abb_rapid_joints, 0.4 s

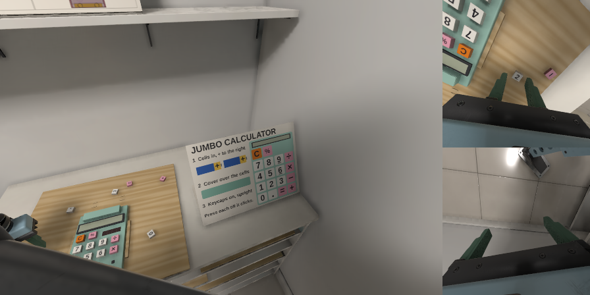R joints -3 28 -50 53 -163 22 -102, 40 -337 445, 1 0 -100, 62 79 0, 110. L joints -50 60 44 105 -109 75 -138, 191 614 861, 1 0 -100, -75 66 -1, 38. Torso joints 504. Base. Head 12 41. Camera 114 18 1438, 74 16 -66, 21 -98 0
T_ROB_R: MoveAbsJ [-2.9,28.4,-50.2,52.5,-163.4,22.4,-101.6], vmax, fine, tool0;
T_ROB_R: g_MoveTo 110.0;
T_ROB_L: MoveAbsJ [-49.6,60.4,44.2,104.7,-108.9,74.9,-138.3], vmax, fine, tool0;
T_ROB_L: g_MoveTo 38.4;
Set_torso [504.3];
Set_base [0.0,0.0,0.0];
Set_head [12.0,41.0];

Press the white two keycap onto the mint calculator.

T_ROB_L: MoveAbsJ [-50.3,63.0,41.6,100.9,-107.4,70.8,-158.3], vmax, fine, tool0;
Set_base [0.0,0.1,0.0];
